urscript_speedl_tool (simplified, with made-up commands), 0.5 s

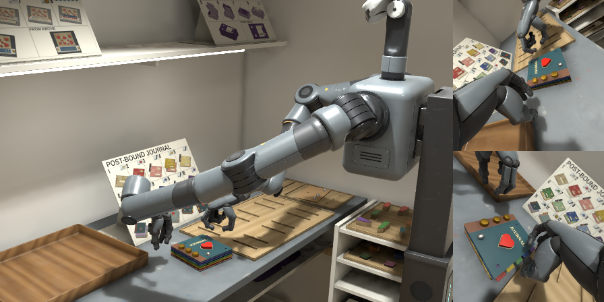R -5 732 1649, -3 100 -4, -94 -1 35, 12, tips 17 27 108, 26 66 109, 6 44 75, -13 40 67. L -177 718 1519, 1 100 0, -37 0 -93, 29, tips 17 -24 124, 26 -70 125, 6 -70 124, -13 -40 67. Base. Camera 806, 1 27 96, 100 -3 0

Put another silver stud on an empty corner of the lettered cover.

right: speedl(in_tool([-0.218, -0.071, -0.013, -0.01, -0.02, 0.39]), a=5)
right: rq_move(222)
right: set_thumb([0.000, 0.000, 0.000])
right: set_index([0.000, 0.000, 0.000])
right: set_middle([0.000, 0.000, 0.000])
right: set_ring([0.000, 0.000, 0.000])
left: speedl(in_tool([0.000, 0.000, 0.000, 0.00, 0.00, 0.00]), a=5)
left: rq_move(177)
left: set_thumb([0.000, 0.000, 0.000])
left: set_index([0.000, 0.000, 0.000])
left: set_middle([0.000, 0.000, 0.000])
left: set_ring([0.000, 0.000, 0.000])
set_base([0.000, 0.000, 0.000])
